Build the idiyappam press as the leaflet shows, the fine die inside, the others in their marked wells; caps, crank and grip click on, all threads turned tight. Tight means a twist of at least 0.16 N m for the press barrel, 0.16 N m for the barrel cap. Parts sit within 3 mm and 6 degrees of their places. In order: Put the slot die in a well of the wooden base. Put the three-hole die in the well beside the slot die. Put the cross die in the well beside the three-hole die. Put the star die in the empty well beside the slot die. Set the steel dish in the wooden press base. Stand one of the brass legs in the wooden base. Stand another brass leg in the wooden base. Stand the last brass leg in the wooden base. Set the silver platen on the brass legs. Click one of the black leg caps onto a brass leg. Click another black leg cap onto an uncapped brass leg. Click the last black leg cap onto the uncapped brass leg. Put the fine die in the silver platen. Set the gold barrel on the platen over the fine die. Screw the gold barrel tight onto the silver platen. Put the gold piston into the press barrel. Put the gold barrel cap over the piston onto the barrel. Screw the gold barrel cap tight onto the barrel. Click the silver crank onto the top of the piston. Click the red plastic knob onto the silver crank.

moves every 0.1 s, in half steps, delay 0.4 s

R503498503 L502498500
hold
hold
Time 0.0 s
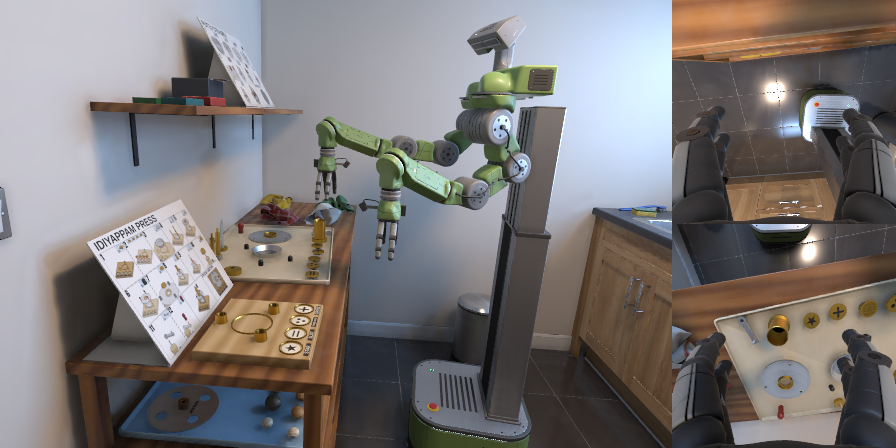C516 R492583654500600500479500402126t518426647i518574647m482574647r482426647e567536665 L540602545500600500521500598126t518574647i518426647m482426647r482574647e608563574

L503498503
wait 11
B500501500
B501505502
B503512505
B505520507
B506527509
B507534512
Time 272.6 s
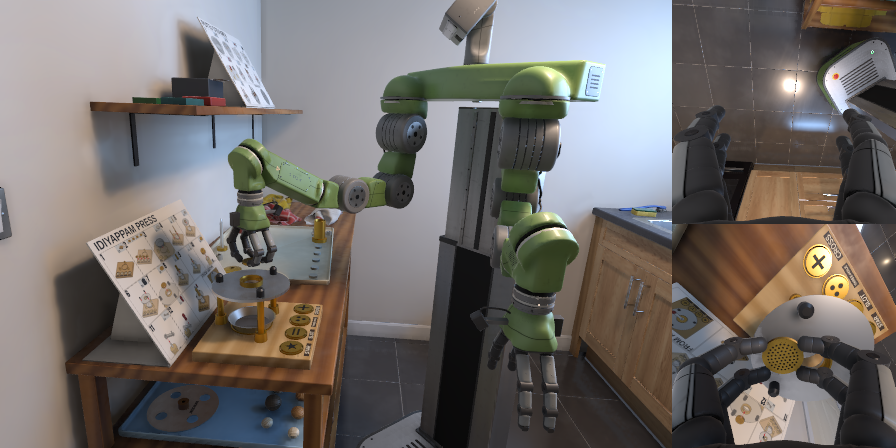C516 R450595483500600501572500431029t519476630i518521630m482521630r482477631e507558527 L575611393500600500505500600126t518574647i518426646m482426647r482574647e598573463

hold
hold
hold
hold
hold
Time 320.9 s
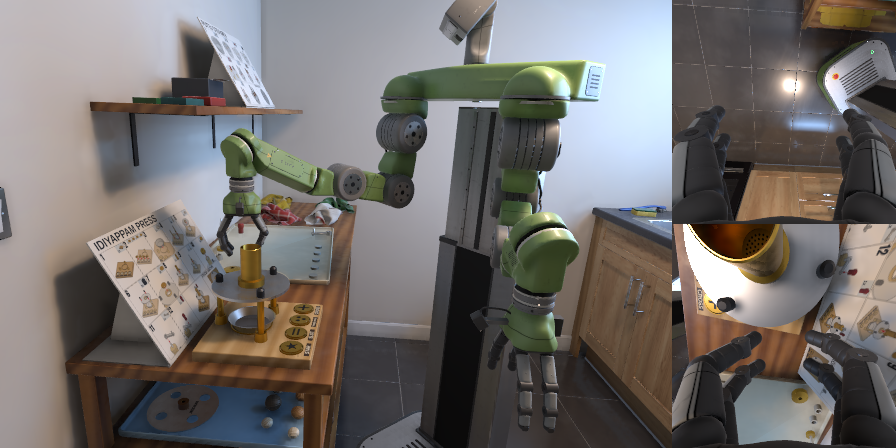C516 R442590499500600500401500483047t519468646i518531647m482531647r482469646e506551535 L576611394500600500505500600126t518574647i518426646m482426647r482574647e598573463

B474455503
B479464503
B486477502
hold
hold
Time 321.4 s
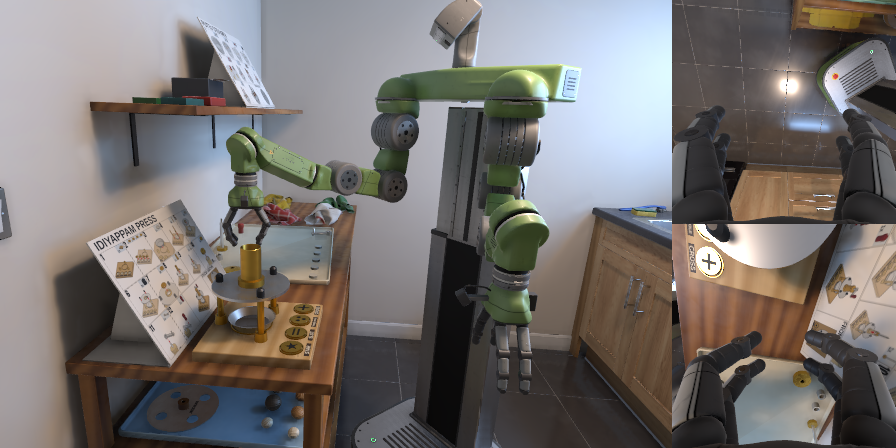C516 R440590521500600500402500482047t519468646i518531647m482531647r482469646e504551555 L575611418500600500504500600126t518574647i518426646m482426647r482574647e597573484

hold
hold
hold
hold
hold
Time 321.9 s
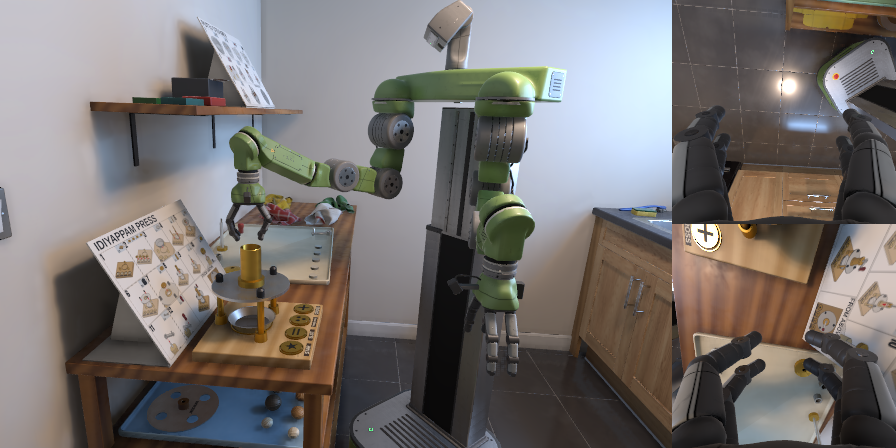C516 R439590529500600500402500482047t519468646i518531647m482531647r482469646e503551566 L575611426500600500504500600126t518574647i518426646m482426647r482574647e596573495

hold
hold
hold
R495498519500502500500i500499500m500499500r500501500
R484496545t500504500i500496500m500496500r500504500
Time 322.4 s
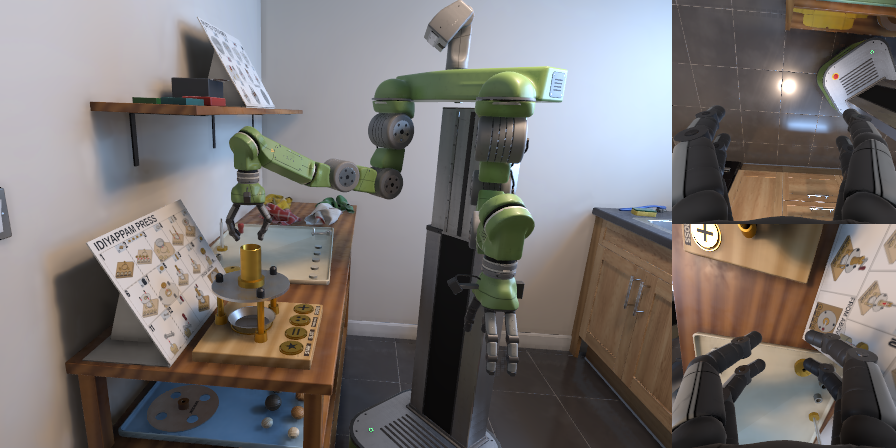C516 R439590529500600500402500482047t519468646i518531647m482531647r482469646e503551566 L575611426500600500504500600126t518574647i518426646m482426647r482574647e597573496

R474498569500504500500
R466502586500506500500t500504500
R462506597500508500500i500495499m500495499r500505499
R458508599500508500500i500499500m500499500r500501500
R458508597500508500500t500502500i500496499m500496499r500504499
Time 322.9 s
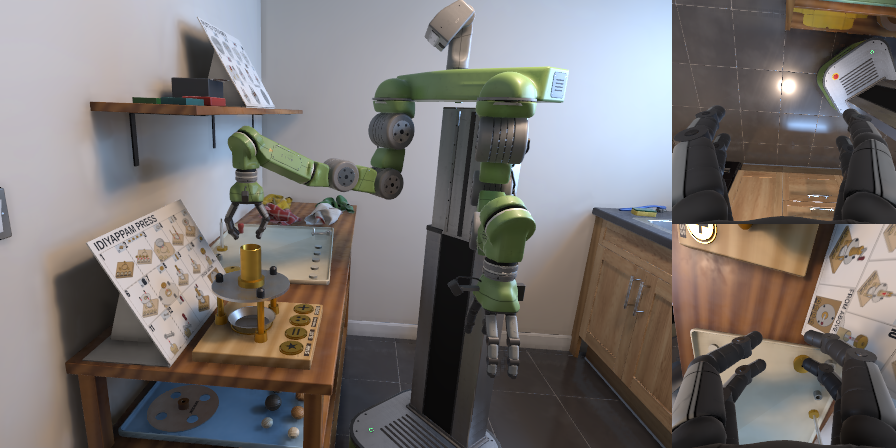C516 R437590534500600500401500483044t519470646i518530647m482529647r482471646e502551568 L575611425500600500504500600126t518574647i518426646m482426647r482574647e597573496

R460506597500508502500t500500501i500501501m500501501r500499501e477496536
R460504599502508502500e475494536
R461506601502508500500r500498501e473494536
R458506599500508500500i500501500m500501500e469494537
R458504599500506502500e467492537
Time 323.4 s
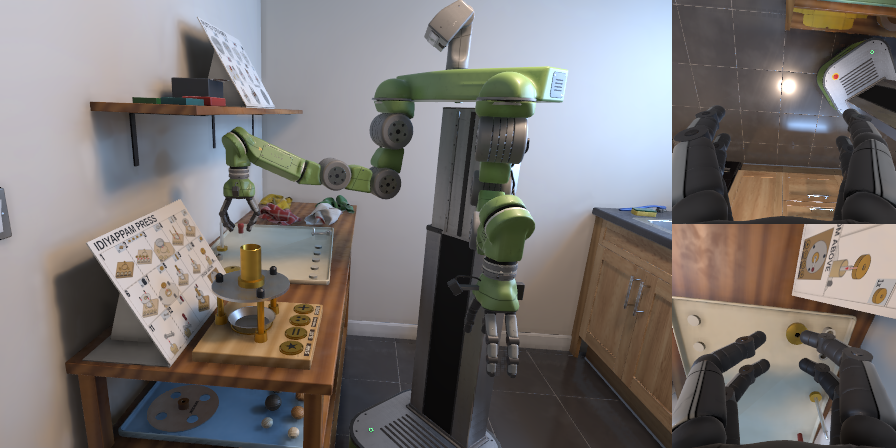C516 R427592556500600499401500489037t519473646i518526646m482526646r482474646e498552577 L575611426500600500504500600126t518574647i518426646m482426647r482574647e597573496

R456500598500506502500
R454498596502508502500
R453500594502508502500
R455506594500508502500
R458508595500508502500
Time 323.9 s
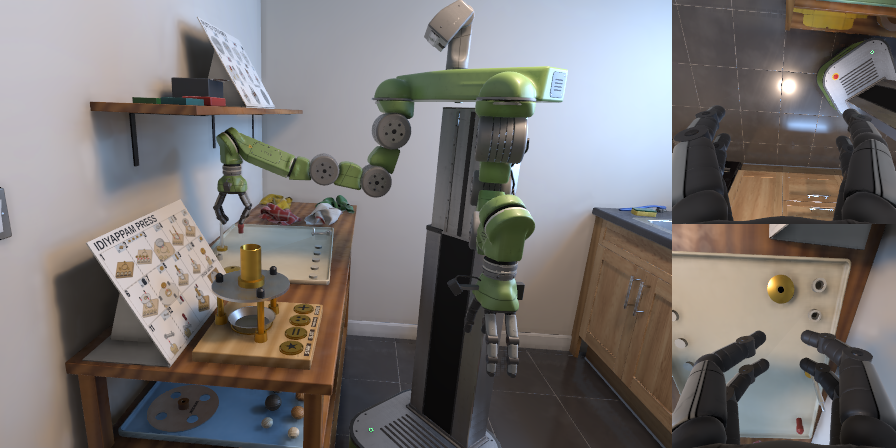C516 R416593582500600499400500496038t519473647i518527647m482527647r482474647e491550587 L575611426500600500504500600126t518574647i518426646m482426647r482574647e597573496

R460510595500508502500
R463510589500506502500e460474544
R467510578500506502500e467470539
R476508554
R487506532502504502500
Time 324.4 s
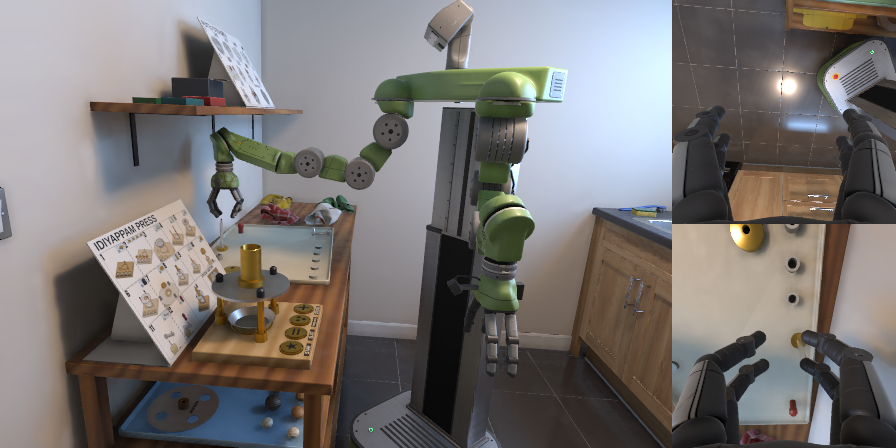C516 R403595610501600499400501504038t519473647i518527647m482527647r482473647e479546598 L575611426500600500504500600126t518574647i518426646m482426647r482574647e597573496

R496502513
hold
hold
hold
hold
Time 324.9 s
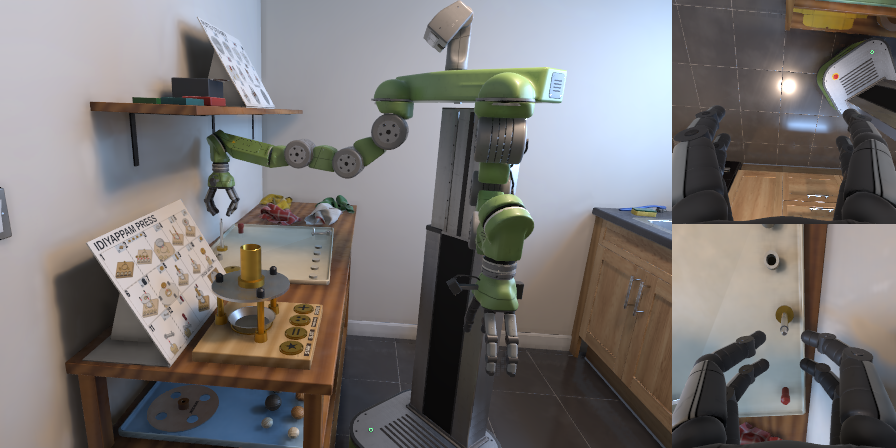C516 R396598625501600500400501508038t519473647i518527647m482527647r482473647e470539607 L575611426500600500504500600126t518574647i518426646m482426647r482574647e597573495

hold
hold
hold
hold
hold
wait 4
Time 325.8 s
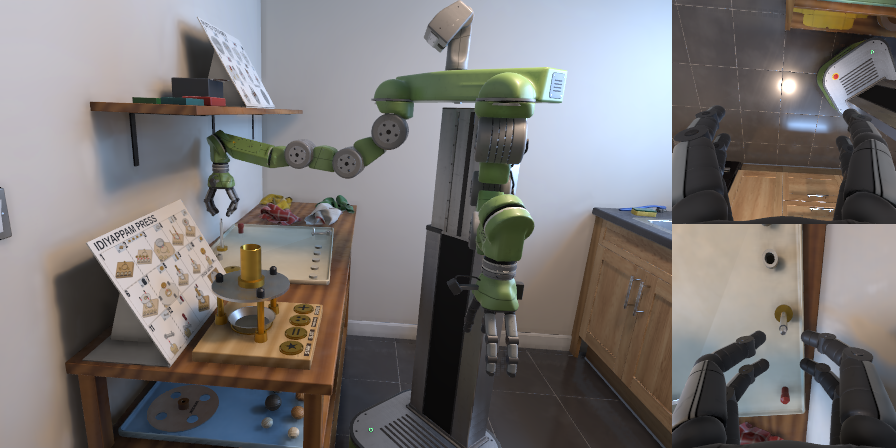C516 R395598625500600500400500508038t519473647i518527647m482527647r482473647e471540607 L575611426500600500504500600126t518574647i518426646m482426647r482574647e597573495

R504512499t499506500i500495500m500495500r500505500
R504528499
R504542499t500506500i500495500m500495500r500505500
R502544498t500506500i500495500m500495500r500505500
R502538500t500506500i500495500m500495500r500505500
R502526500t500506500i500495500m500495500r500505500
R504512499t500506500i500495500m500495500r500505500
Rt500506500i500495500m500495500r500505500
Rt500506500i500495500m500495500r500505500
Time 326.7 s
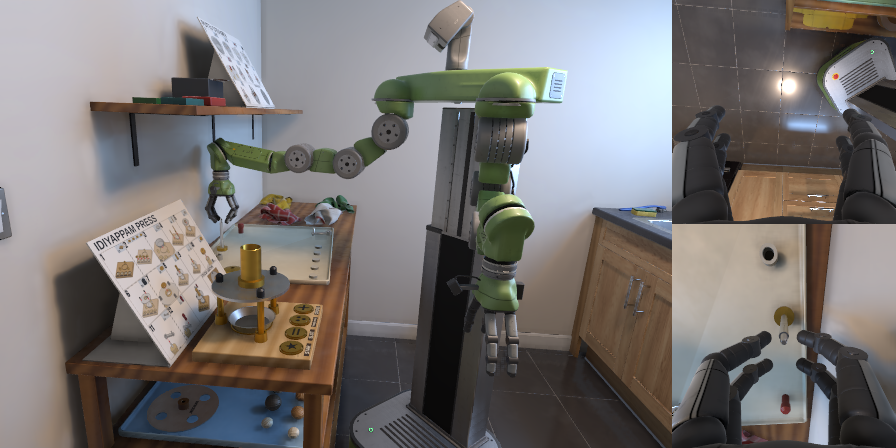C516 R396606625501600500400501508026t518480647i518522647m482522647r482479647e471544607 L575611426500600500504500600126t518574647i518426646m482426647r482574647e597573495

Rt500501500i500495500m500495500r500505500
R502498500t500499499i500497500m500495500r500505500
Ri500500499m500495500r500506500
Rm500495500r500506500
Rm500494500r500506500
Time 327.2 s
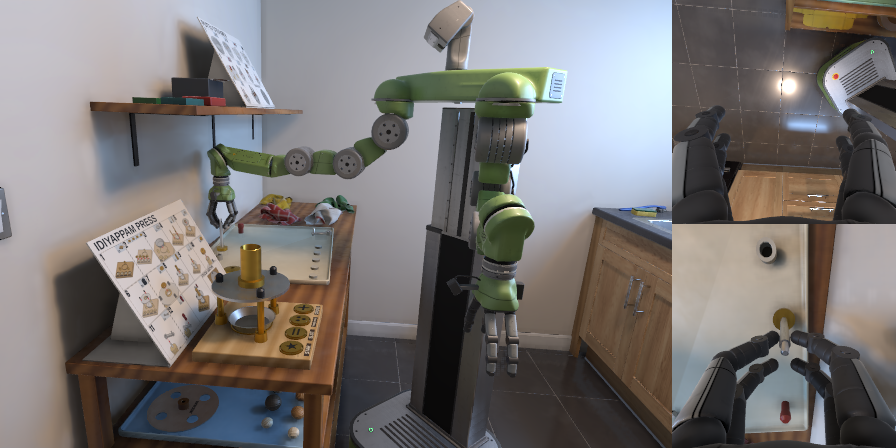C516 R396610625500600500400500508010t518489647i518515647m482514647r482486647e471546607 L575611426500600500504500600126t518574647i518426646m482426647r482574647e597573495

Rt500503499i500496499m500496498r500504498
Rt500509496i500486495m500488493r500512493
Rt500515493i500478490m500480488r500520488
Rt500517492i500477488m500478487r500522487
Ri500478489
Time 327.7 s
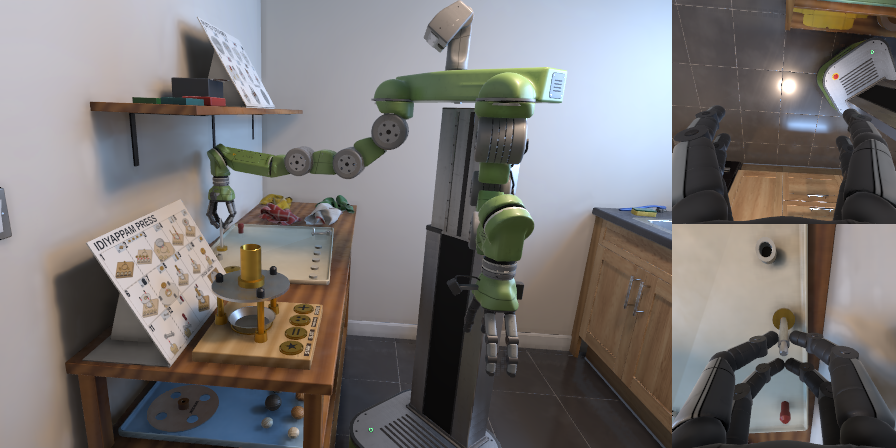C516 R395610625500600500400500508011t518487647i518514646m482508647r482493647e471546607 L575611426501600500504500600126t518574647i518426646m482426647r482574647e597573495

hold
Ri500478489
hold
hold
R504494499
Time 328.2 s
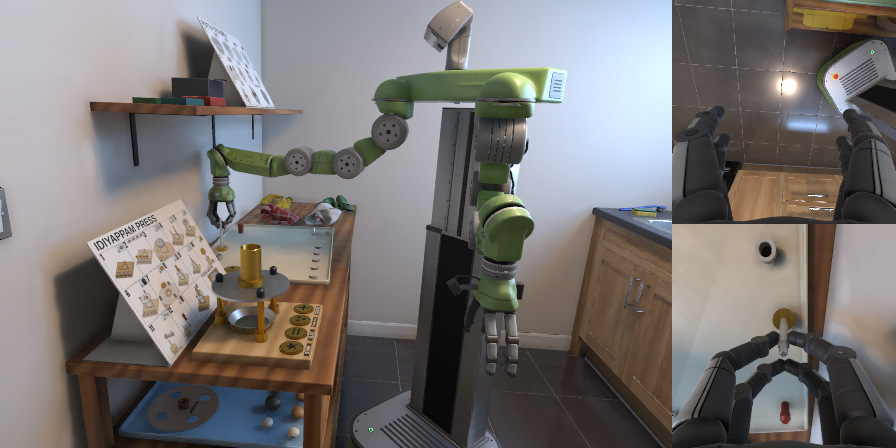C516 R395610625500600500400500508006t518489646i518511645m482506645r482495645e471546607 L575611426501600500504500600126t518574647i518426646m482426647r482574647e597573495

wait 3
R509478493498498502500
R515460480
R532454455500496500500t500513494i500481491m500482491r500518490
R546456428500494500500t500511495i500483493m500485492r500516492
R558462412500494500500t500513494i500481491m500482491r500518490
R560468404500494498500t500515493i500479490m500480489r500520489e549514452
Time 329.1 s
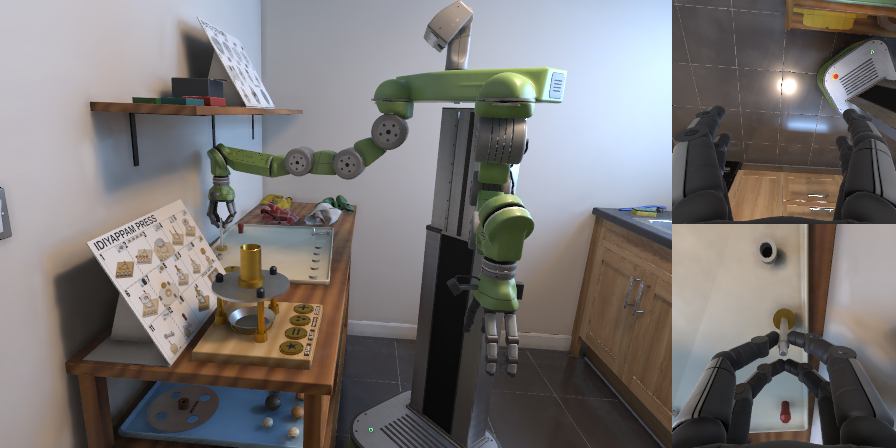C516 R396609625500600500400500508006t518489646i518511646m482506645r482495645e471546607 L575611426501600500504500600126t518574647i518426646m482426647r482574647e597573495

R560474400500492498500i500477489m500479489r500521488
R560476400500492498500
R562482402500492498500
R560480400500492498500
R560482400498494498500
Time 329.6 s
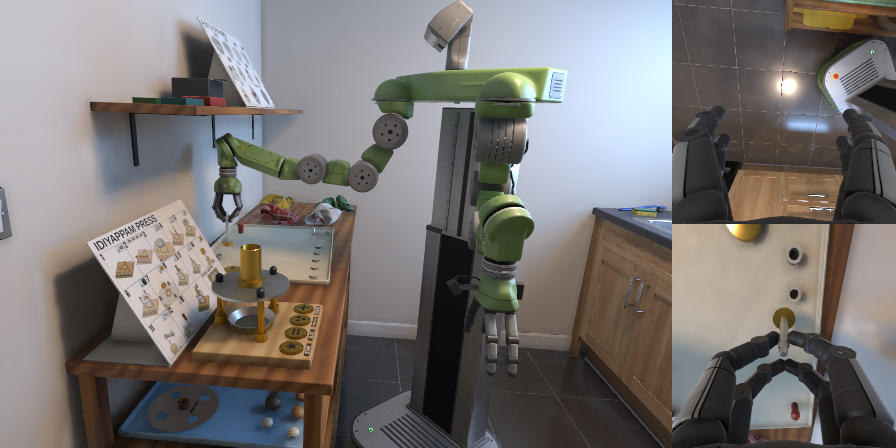C516 R405599609498600500400498504006t518489646i518511646m482506645r482495645e483551597 L575611426501600500504500600126t518574647i518426646m482426647r482574647e597573495

R560482398498494498500
R560484400500492498500
R560484400500492498500
R560486400500494498500
R560488400498494498500
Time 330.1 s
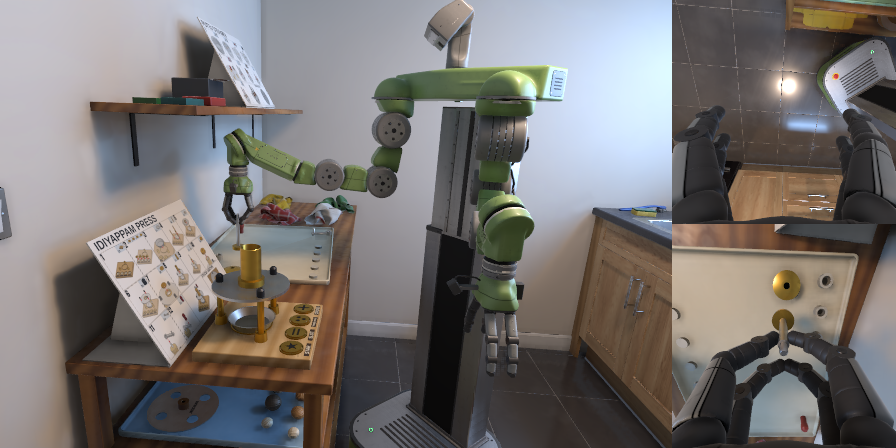C516 R422594581498600500400498496006t518489646i518511646m482506645r482495645e496554586 L575611426501600500504500600126t518574647i518426646m482426647r482574647e597573496

R558490402498492498500
R555490409498492498500
R546494428
R533498449500496498500
R517500475
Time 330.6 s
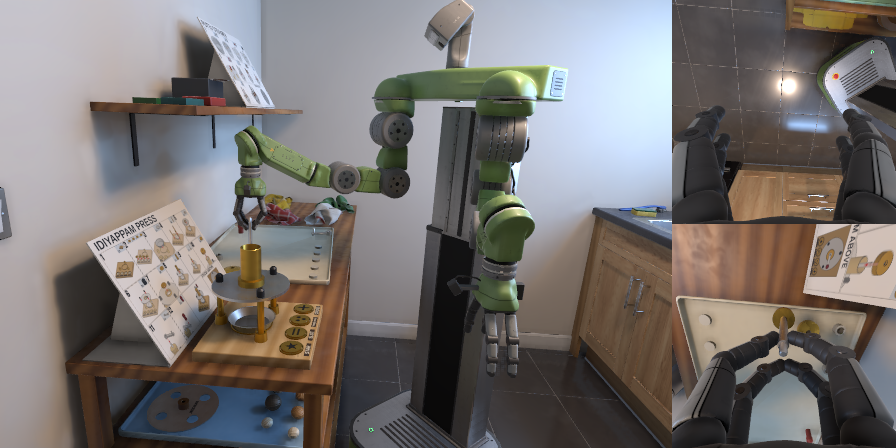C516 R435590557499600501400499491006t518489646i518511646m482506645r482495645e506555577 L575611426501600500504500600126t518574647i518426646m482426647r482574647e597573496

R505498493
R502498502498500500500
hold
hold
hold
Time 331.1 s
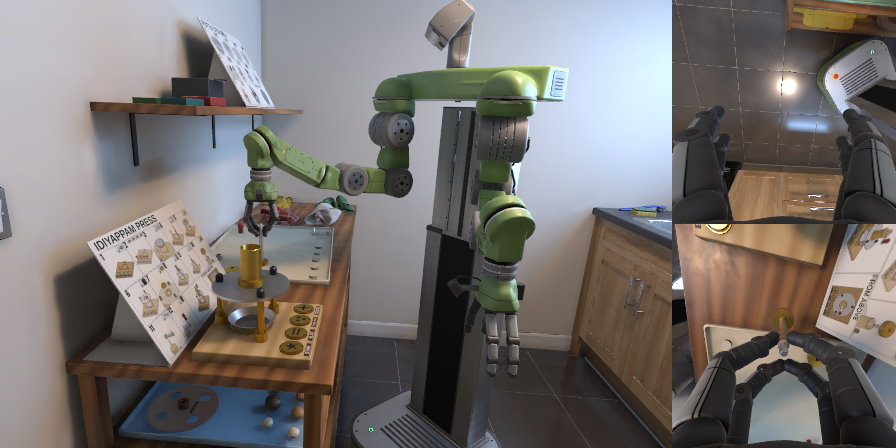C516 R446589538499600501401499486006t518489646i518511646m482506645r482495645e510555572 L575611425500600500504500600126t518574647i518426646m482426647r482574647e597573496

hold
R500498502
R498500502
hold
hold
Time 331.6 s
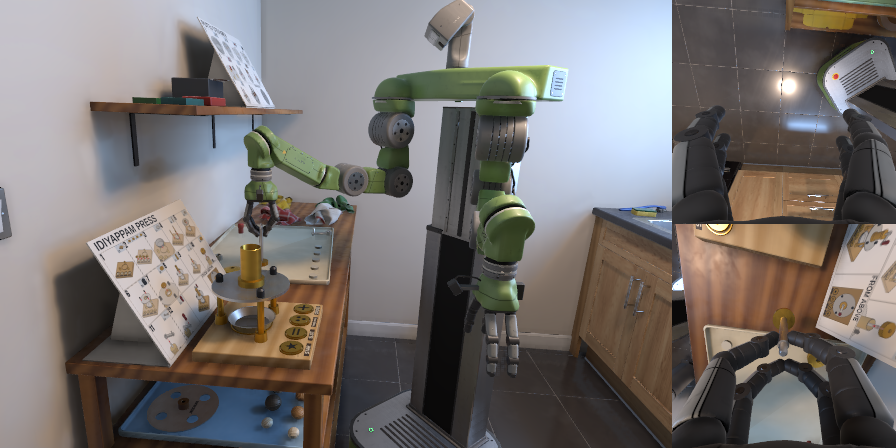C516 R447590538499600500401499486006t518489646i518511646m482506645r482495645e510555572 L575611426500600500504500600126t518574647i518426646m482426647r482574647e597573496

hold
R502496502 L502498502
R502488502e502484502 L502490502
R502472502e502468502 L502474502
R502456502e498456500 L502456502e497462496
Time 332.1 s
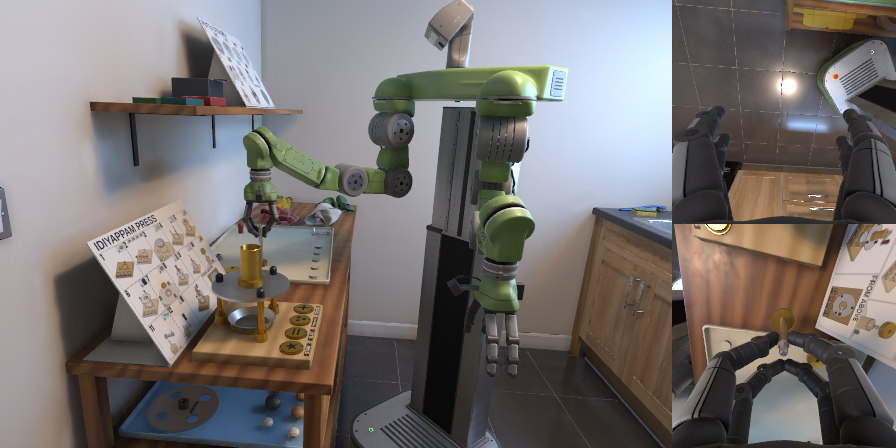C516 R446590538499600500401499486006t518489646i518511646m482506645r482495645e510555572 L575611426500600500504500600126t518574647i518426646m482426647r482574647e597573496

R503446504e498448500 L502446502e500452498
R503440504e498442500 L500442502e500444498
R502440502e498442498 L500442502e500444498
R502448502e498450498 L502450502e500450498
R502458502e498460498 L502462502e500460500
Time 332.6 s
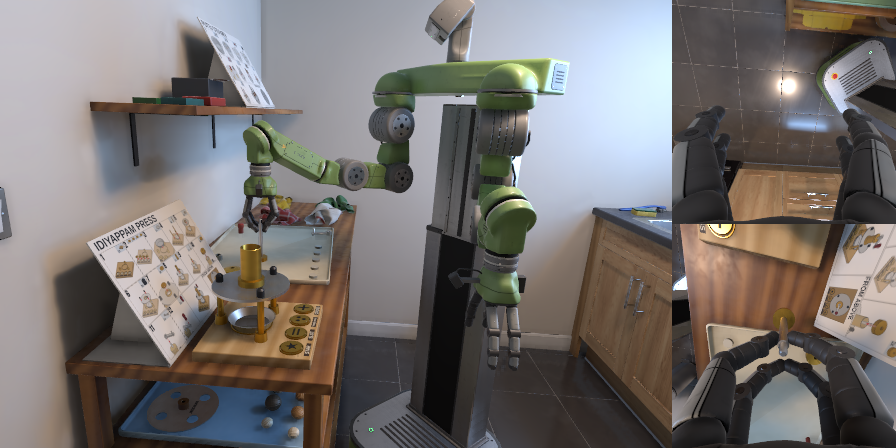C516 R446585538499600500401499486006t518489646i518511646m482506645r482495645e510549572 L575606426500600500504500600126t518574647i518426646m482426647r482574647e597568496

R502476502e498476500 L502478502e500476500
hold
hold
hold
hold
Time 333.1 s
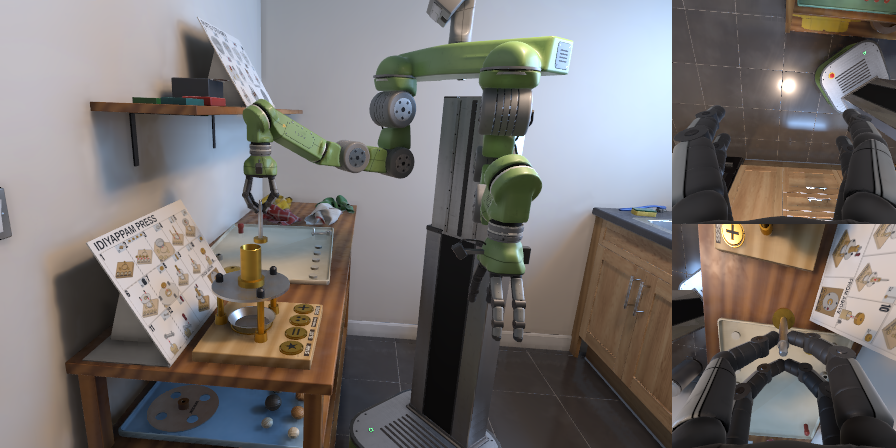C516 R446571538499600500401499486006t518489646i518511646m482506645r482495645e510536572 L575593426500600500504500600126t518574647i518426646m482426647r482574647e597555495

R502486484500490500500
R503474465500480500500
R502464445498470500500
R502464435498466500500
R501462429500464500500
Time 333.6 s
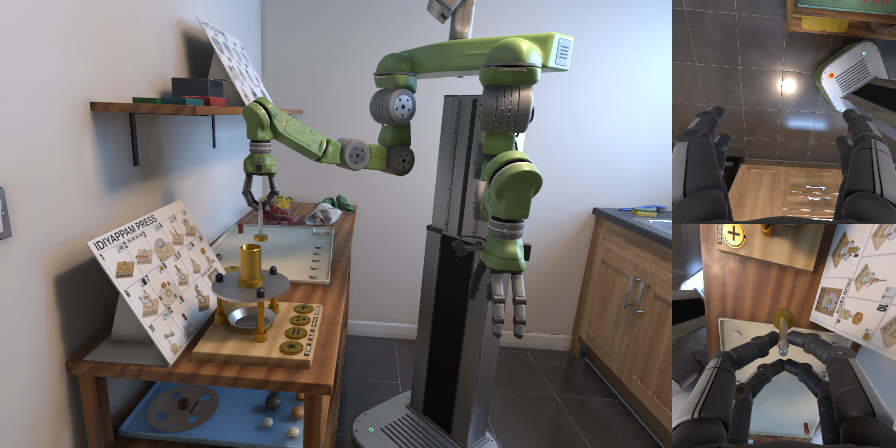C516 R446571538499600500401499486006t518489646i518511646m482506645r482495645e511535572 L575592426500600500504500600126t518574647i518426646m482426647r482574647e597554496

R503462429500462500500
R503460429498462500500
R504462431498462500500
R504462431498462500500
R504462431498462500500
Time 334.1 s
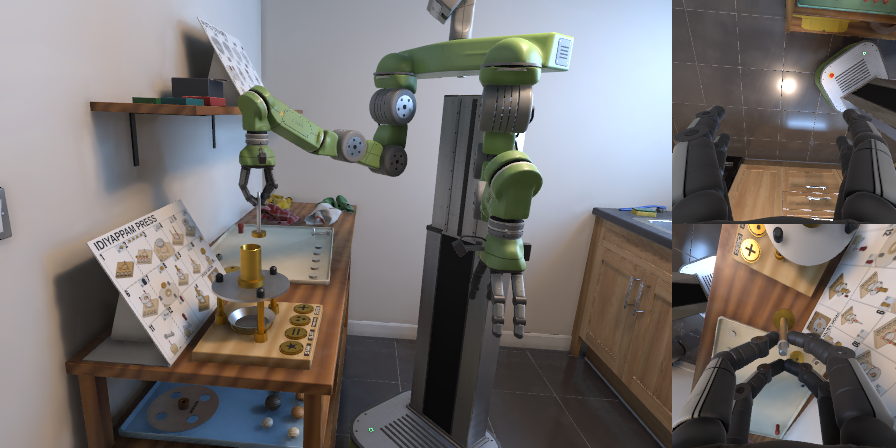C516 R446563524500600500408500461006t518489646i518511646m482506645r482495645e506527564 L575592426500600500504500600126t518574647i518426646m482426647r482574647e597554496

R503470429498464500500
R505480426498464500500
R505488424498462500500
R503494423498462502500e484476448
R501498425498464502500
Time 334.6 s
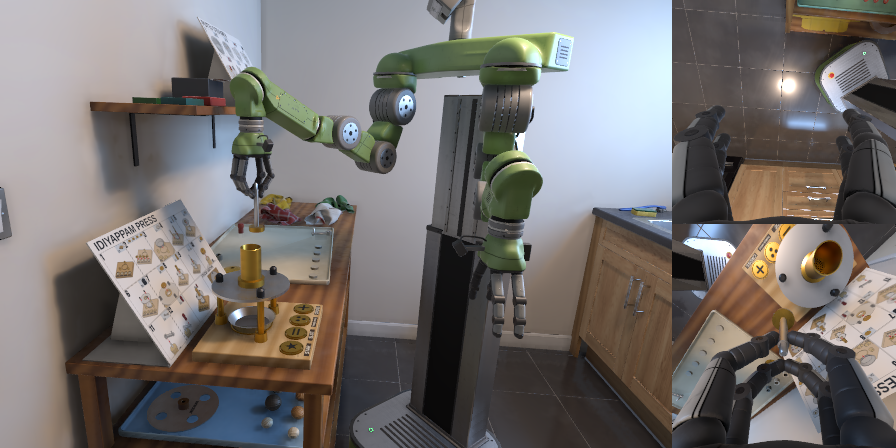C516 R447554504500600500427500432006t518489646i518511646m482506645r482495645e501517553 L575592426500600500504500600126t518574647i518426646m482426647r482574647e597554496

R501498429498466500500
R502500445498472500500
R501500465498482500500e490502471 Le500498498
R500500486496492501500
hold
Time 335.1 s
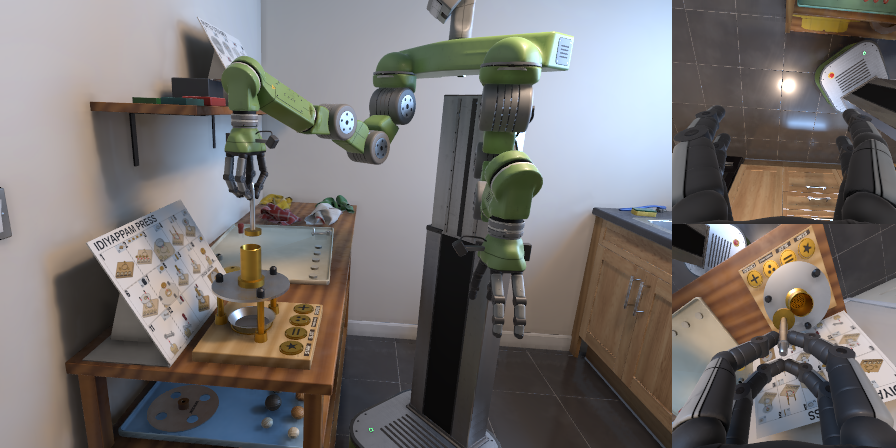C516 R447552484500600501454501411006t518489646i518511646m482506645r482495645e497510539 L575592425500600500504500600126t518574647i518426646m482426647r482574647e597553496

hold
hold
R503498504500500500500
hold
hold
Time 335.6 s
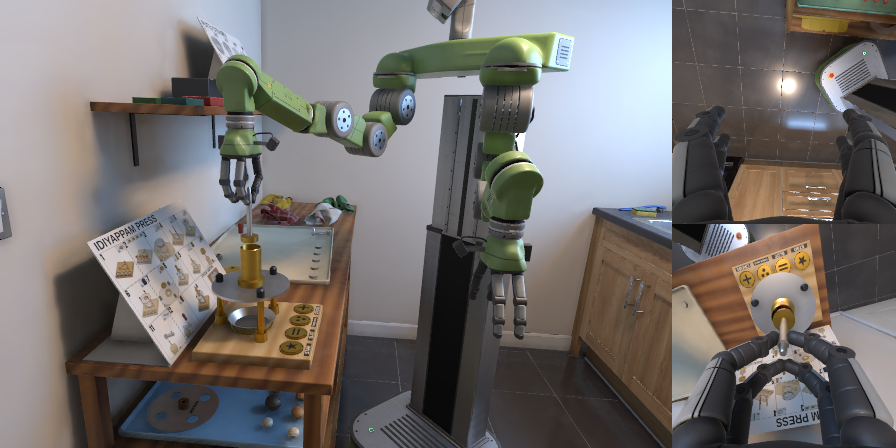C516 R447552475500600500467500406006t518489646i518511646m482506645r482495645e495509532 L575592425500600500504500600126t518574647i518426646m482426647r482574647e597553496

hold
hold
hold
hold
R503502506502500502500
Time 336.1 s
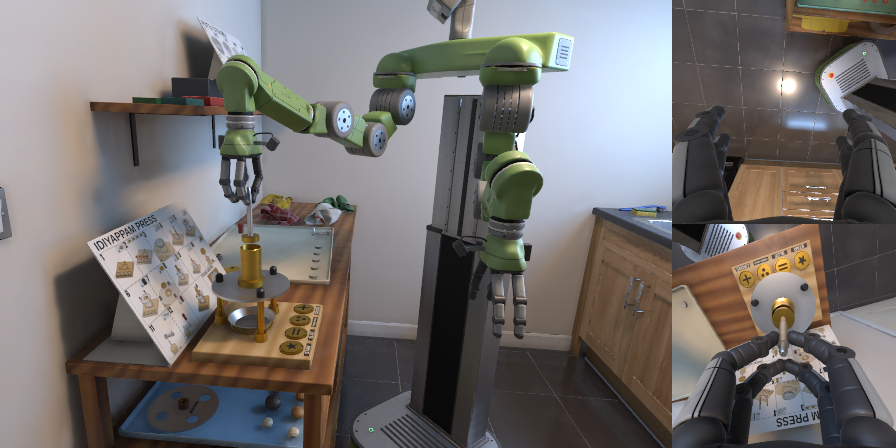C516 R447552475500600500467500406006t518489646i518511646m482506645r482495645e495509532 L575592425500600500504500600126t518574647i518426646m482426647r482574647e597553496

R505506503
R505512503502500502500
R503514504
R503518504
R501520504
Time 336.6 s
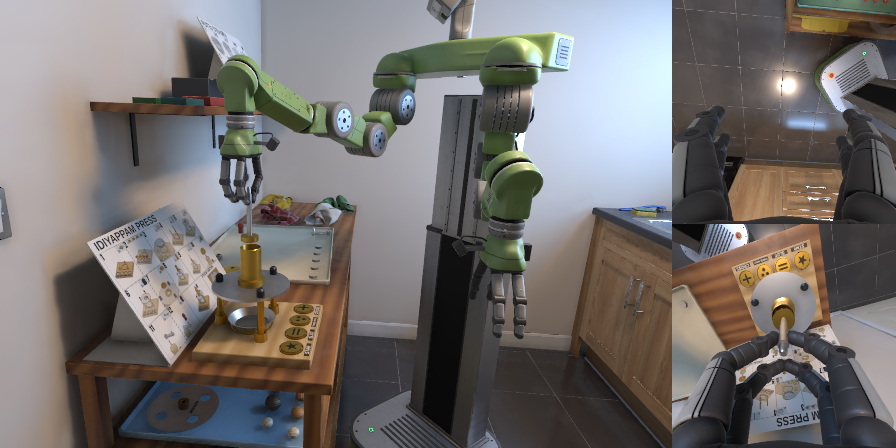C516 R447552475500600500467500406006t518489646i518511646m482506645r482495645e495509532 L575592425500600500504500600126t518574647i518426646m482426647r482574647e597553496

R501524506
R501530506
R503540504
R503550504
R503554504
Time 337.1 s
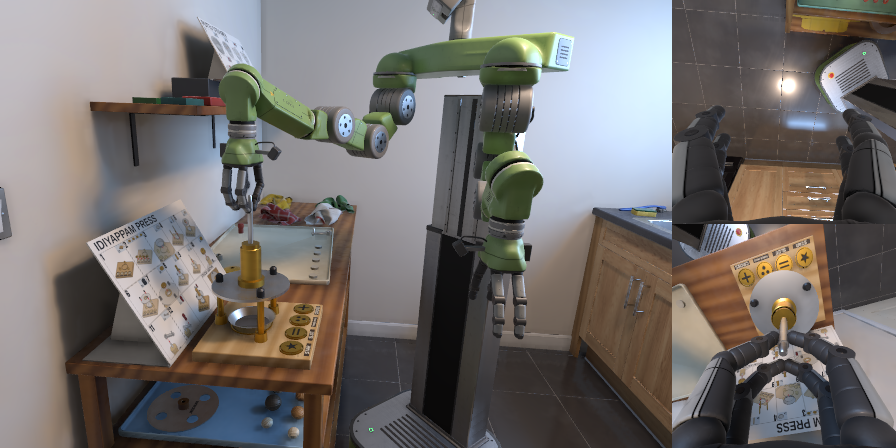C516 R447557475499600501467501406006t518489646i518511646m482506645r482495645e496513532 L575592425500600500504500600126t518574647i518426646m482426647r482574647e597553496

R501552504
R501540504
R501528504
R501512504
hold
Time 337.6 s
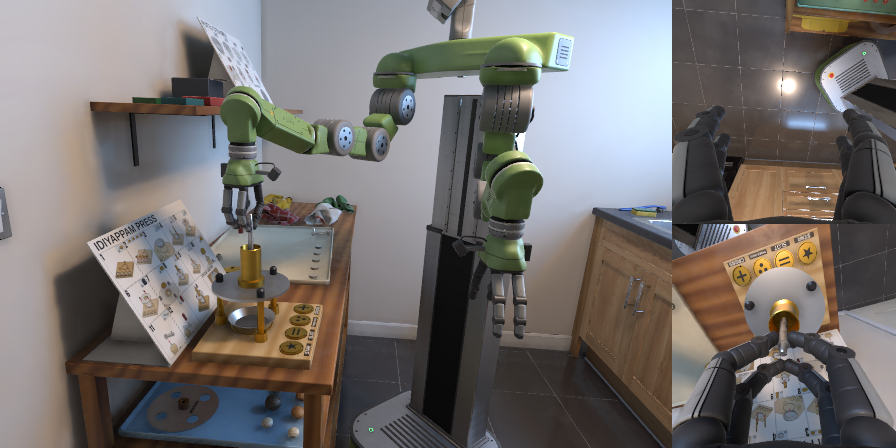C516 R448567475499600501467501406006t518489646i518511646m482506645r482495645e497521533 L575592425500600500504500600126t518574647i518426646m482426647r482574647e597553496

hold
hold
hold
hold
R501498506
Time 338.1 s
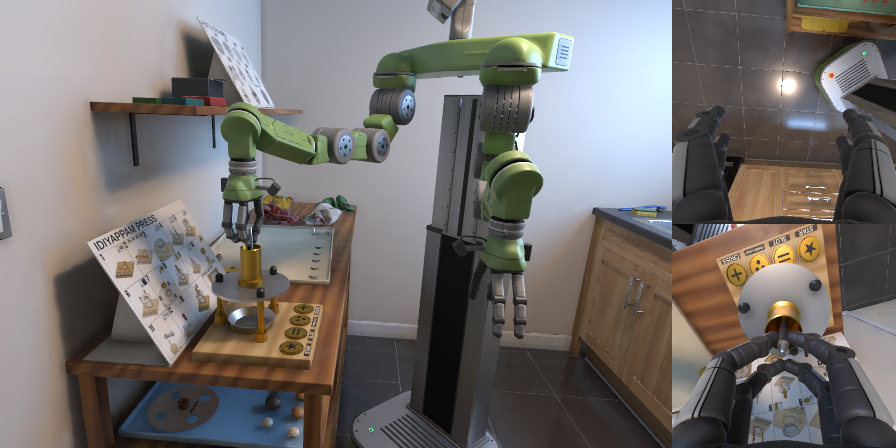C516 R447576475499600501467501406006t518489646i518511646m482506645r482495645e497526533 L575592425500600500504500600126t518574647i518426646m482426647r482574647e597553496

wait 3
Rt500508497i500488495m500489495r500511495
Rt500499500i500499500m500499500r500501500
R503496504i500501500m500501500r500499500
R501492504500498500500t500499500i500502500m500501500r500499500
R491482507500494500500t500499499m500502499r500498499
R478472513500488500500t500497499i500502499m500502499r500498499
R471476533500480500500t500491500i500508500m500511500r500488500
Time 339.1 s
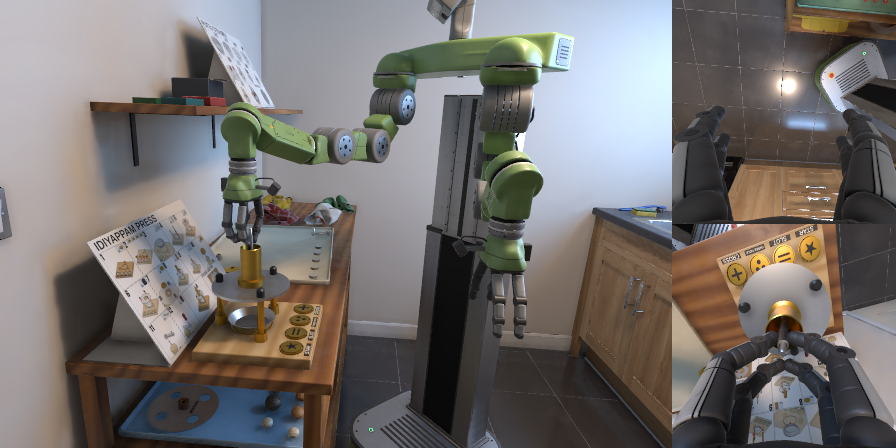C516 R447576475499600501467501406007t518488646i518511646m482506646r482495646e497526533 L575592425500600500504500600126t518574647i518426646m482426647r482574647e597553496

R470488555500472500500t500486501i500514500m500517501r500482501e488494528
R477508576500468500500t500483501i500518501m500521502r500478502e499514547 Le500500498
R487520587498464500500t500482500i500519500m500522501r500478501 L501498504
R494532592500462500500t500482500i500520500m500521500r500479500
R496536592500462500500t500488500i500513500
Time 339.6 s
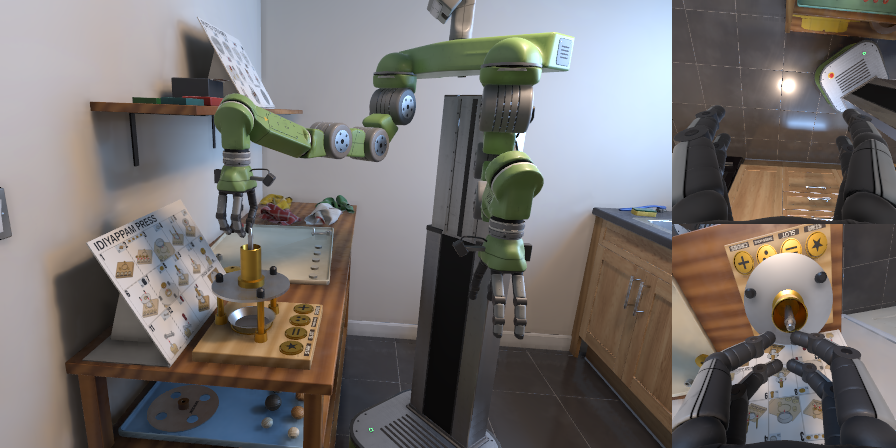C516 R443571478499600501475501403015t518484646i518515646m482510645r482491645e495523534 L575592425500600500504500600126t518574647i518426646m482426647r482574647e597553496

R495540588502462500500t500494500
R495544586502462498500
R492546582502464498500
R488546583502464500500
R486548583500462500500
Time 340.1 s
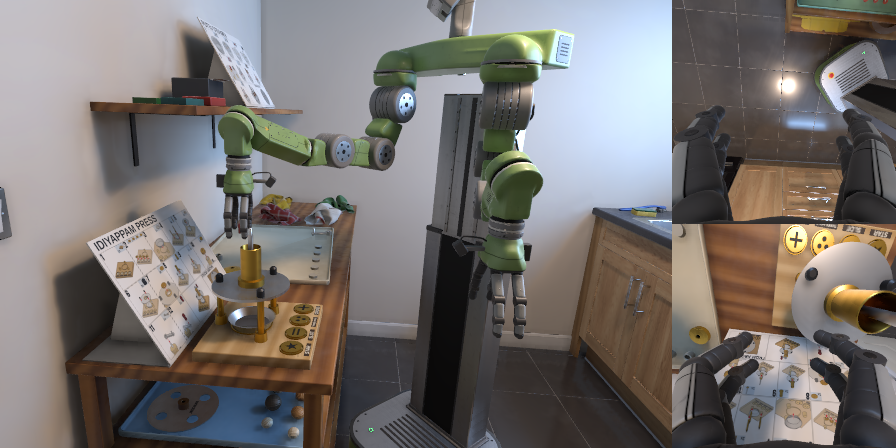C516 R439577499498600500508500400067t518458647i518541647m482540647r482460647e497531549 L575592426500600500504500600126t518574647i518426646m482426647r482574647e597553496

R486548581500462500500
R484550579500462500500
R481548578502464500500
R477550578502464500500
R475552575500462500500
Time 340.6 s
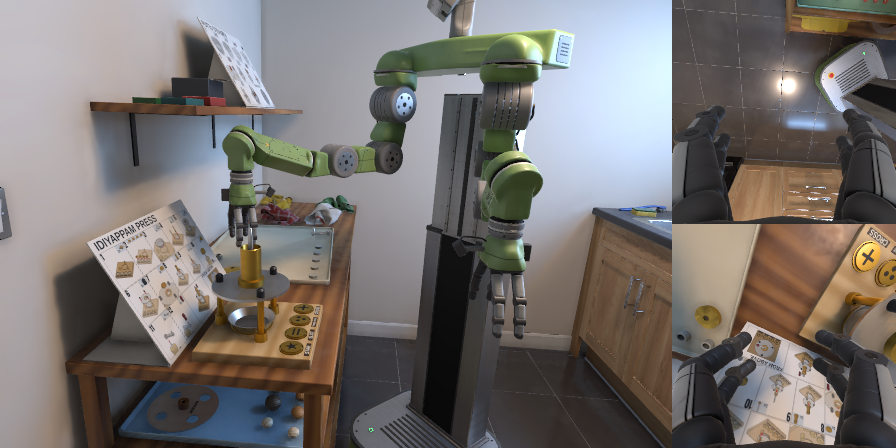C516 R436591523499600499544500410071t518456647i518543647m482543646r482457646e501539562 L575592425500600500504500600126t518574647i518426646m482426647r482574647e597553496

R473552573500462500500
R471552573500464500500
R469550573500464502500
R466550572500462502500
R465550566500464502500
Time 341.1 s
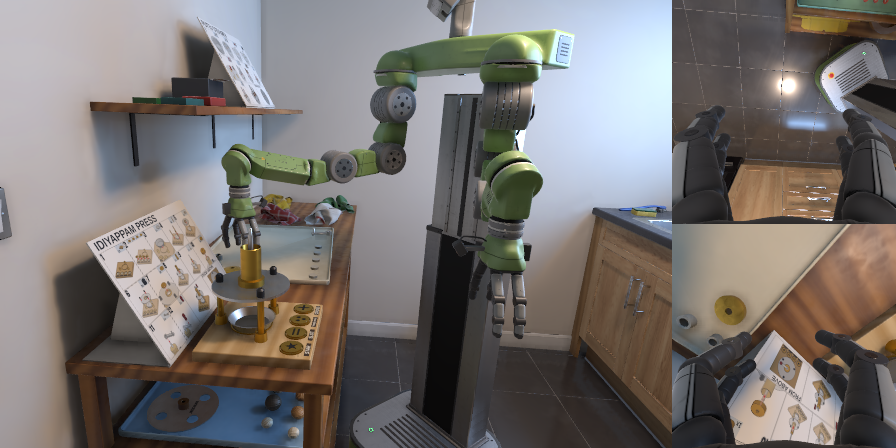C516 R431603541500600499569500428071t518456647i518543647m482543646r482457646e502545572 L575592426500600500504500600126t518574647i518426646m482426647r482574647e597553496

R466546558500468502500
R476534542502476502500
R484522527502484502500
R494510513500492502500
R501502504
